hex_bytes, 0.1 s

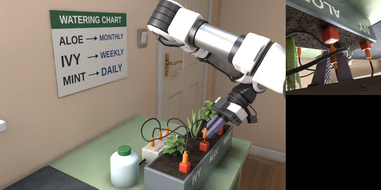R 207 342 725, -68 70 -22, 30 -1 -95, 12. Base. Camera 492, 0 29 96, 100 0 0

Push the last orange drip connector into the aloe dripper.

81A800818800800800FFF800800800
